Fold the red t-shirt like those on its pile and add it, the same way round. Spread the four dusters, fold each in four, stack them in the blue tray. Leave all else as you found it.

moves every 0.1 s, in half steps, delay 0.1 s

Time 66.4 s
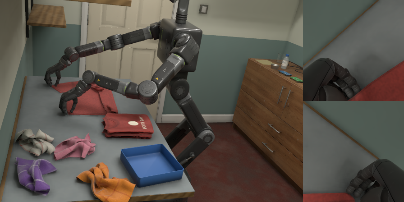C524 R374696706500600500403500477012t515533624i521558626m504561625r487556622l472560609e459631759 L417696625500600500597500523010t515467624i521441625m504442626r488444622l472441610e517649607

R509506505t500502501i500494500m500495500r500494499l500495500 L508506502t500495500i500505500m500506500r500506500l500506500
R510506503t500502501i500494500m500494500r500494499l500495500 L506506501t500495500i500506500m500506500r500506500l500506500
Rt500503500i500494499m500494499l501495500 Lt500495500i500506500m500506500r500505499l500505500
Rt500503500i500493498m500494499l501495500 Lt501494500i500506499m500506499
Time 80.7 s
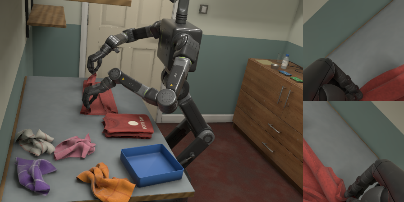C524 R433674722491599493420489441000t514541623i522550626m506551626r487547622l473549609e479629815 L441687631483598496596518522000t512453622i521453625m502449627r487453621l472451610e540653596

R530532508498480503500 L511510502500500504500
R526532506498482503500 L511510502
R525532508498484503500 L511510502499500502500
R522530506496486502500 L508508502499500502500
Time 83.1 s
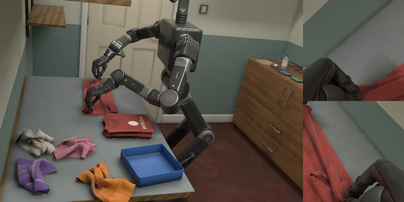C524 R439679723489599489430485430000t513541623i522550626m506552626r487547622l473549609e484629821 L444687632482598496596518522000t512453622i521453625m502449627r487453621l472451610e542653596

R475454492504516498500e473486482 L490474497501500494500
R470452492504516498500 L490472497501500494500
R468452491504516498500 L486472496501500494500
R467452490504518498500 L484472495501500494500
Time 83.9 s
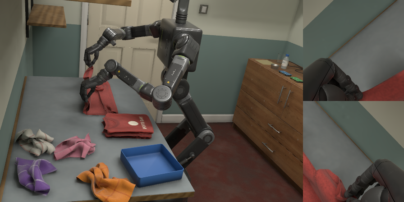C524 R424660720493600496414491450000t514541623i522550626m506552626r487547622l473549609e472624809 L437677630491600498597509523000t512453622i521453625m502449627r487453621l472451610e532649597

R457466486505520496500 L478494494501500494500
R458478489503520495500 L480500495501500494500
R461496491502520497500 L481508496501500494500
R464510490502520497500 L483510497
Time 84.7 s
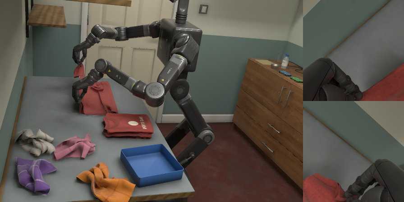C524 R409661716499600500404499474000t514541623i522550626m506552626r487547622l473549609e464625794 L429681628499600499597501523000t512453622i521453625m502449627r487453621l472451610e524648600

R488520497500508500500 L494510499
R497506501500504500500
R502498501
hold
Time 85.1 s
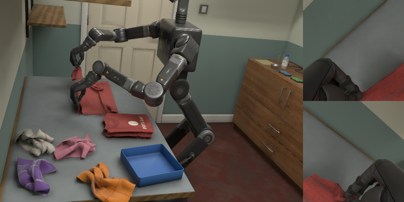C524 R407664715500600501403500477000t514541623i522550626m506552626r487547622l473549609e463626793 L428682628499600500597501523000t512453622i521453624m502449627r487453621l472451610e523648600

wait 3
L502498501
hold
R506498501500498500500e500494507 L505498503
R514500504499494502500 L510498503501500503500
R522502506498492503500 L517498503499500506500
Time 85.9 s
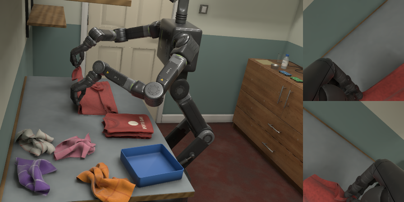C524 R407664715500600501403500476000t514541623i522550626m506552626r487547622l473549609e464626794 L428682628499600500597501523000t512453622i521453624m502449627r487453621l472451610e524648600

R525506508498490503500 L520498505498500508500
R528508507498488503500 L522500506499500509500
R530510508498488503500 L522502506499498509500
R533510508498486503500 L523502504498498508500
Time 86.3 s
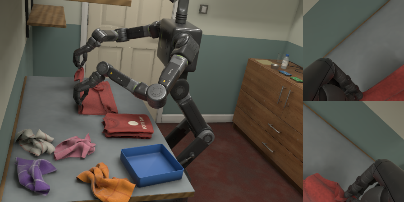C524 R412666716497600499405497469000t514541623i522550626m506552626r487547622l473549609e466627799 L432683629494600499597507523000t512453622i521453624m502449627r487453621l472451610e529650599

R534514509498486503500 L524502507497500510500
R534516509497486505500 L524502507498502511500
R533522510497486505500 L525504505498500511500
R533524510497486505500 L525508505498500511500
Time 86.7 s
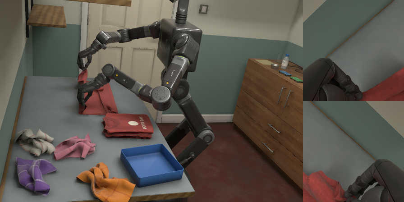C524 R419669718494600497409493460000t514541623i522550626m506552626r487547622l473549609e471629805 L436684630487599497596513523000t512453622i521453624m502449627r487453621l472451610e535652597

R534528509498486503500 L524510507496500511500
R534530509498484503500 L525512505496500511500
R533532510497484505500 L525514505497500512500
R533532510497486505500 L522516506498500511500
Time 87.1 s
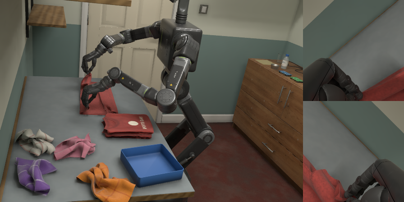C524 R425675720491599495414490450000t513541623i522550626m506552626r487547622l473549609e476631810 L441686631479598495595522523000t512453622i521453624m502449627r487453621l472451610e542654597

R533530510497486505500 L522516506498500511500
R534528509497486505500 L520514505498500511500
R532526509497486505500e522498525 L521512503496500511500
R533524508495488504500e519496523 L520510505496500511500
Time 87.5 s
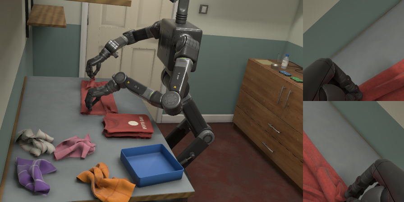C524 R432682721488599492420486442000t513541623i522550626m506552626r487547622l473549609e481632816 L444689632471596494593529522000t512453622i521453624m502449627r487453621l472451610e549656597

R530522508495488504500e522498522 L519510504497500510500
R530522508496488502500 L516510505499500509500
R525518508498490503500 L514508504499500509500
R524518507498490503500 L514508504498500508500
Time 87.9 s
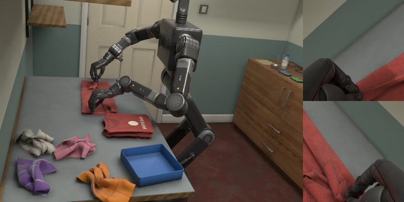C524 R438686723487598488425482436000t513541623i522550625m506552626r487547622l473549609e485632819 L448691633465593492591536522000t512453622i521453624m502449627r487453621l472451610e554658598

R522516506496492502500 L512506503498500508500e514502499
R519512504496494502500 L508506502e511500497
L504502500499500502500
hold
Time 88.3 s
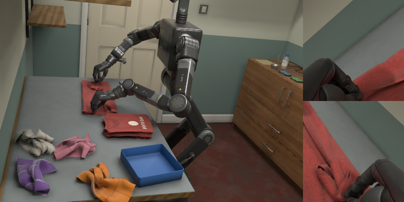C524 R441689724485598485429479433000t513541623i522550625m506552626r487547622l473549609e488633821 L450693633461592491589540521000t512453622i521453624m502449627r487453621l472451610e556658598

hold
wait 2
Rt507534481 Lt508467480
R502496501503500499500t505525488i498485493m499494496r500505500l498505501 L503496499501500498500t506478488i498511494m502508494r499495501l499495500
R502494501t503502498i499506500m498508499r499518502l498515501 L503494499t504504499i500492500m501490499r500489501l498487501
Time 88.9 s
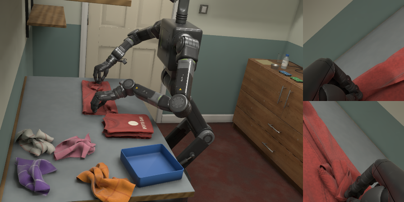C524 R442689724485598485429479433000t513541623i522550625m506552626r487547622l473549609e488633822 L450693633461592491589540521000t512453622i521453624m502449627r487453621l472451610e556658598

R503494499t502483502i500518501m498518501r499520500l499522501 Lt502523502i500477501m501479500r500480501l500477500
R502496501t504478502i502521499m499515499r500519500l500517500 L500494500499500497500t502529503i498476502m501484499r500479500
R503496502501500498500t502478502i501519499m500515500r501510499l501508499 L502494501t502527503i499483501m501486498r500486499
R503496502t500491500i500509499m500507499r501506499l501506499 L502492501t500511501i499492500m501495499r500493499l501494499
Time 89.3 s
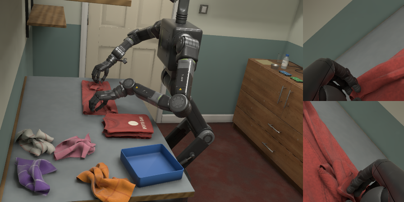C524 R442689724485598486429480433021t515530624i521565626m504566626r486567622l471569611e488632822 L450692633462592491590539522020t515469624i522435625m503432627r487435622l471431610e556657597

R503496499i500502500m500503500 L502494501501500498500t500502500
R503496499t499501500
Lt500499500
hold
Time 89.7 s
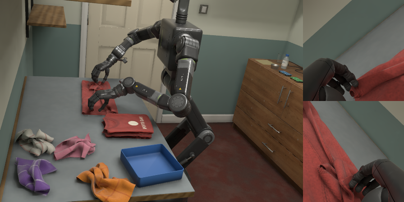C524 R443688724486598487429481433037t515520624i521573625m504572625r487573621l472575610e488632822 L450691633463593492590538522037t515479624i521428625m504427626r487428621l472425609e556657597

hold
hold
R501482498503498499500 L499484497501504494500
R504464498505494496500 L499470497503508488500
R504454493505492496500 L497464498503510483500
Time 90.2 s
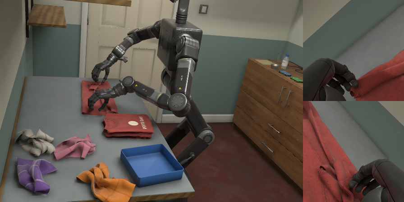C524 R443685724487598488430483431037t515521624i521573625m504572625r487573621l472575610e487630822 L450688633467594493592534520037t515479625i521428625m504427626r487428621l472425609e554655595

R505460491505490496500 L497468498502510480500
R507472488505488496500 L497478498502514485500
R508484486505484496500 L498486499500520488500
R510492478504482498500 L499494497500526493500
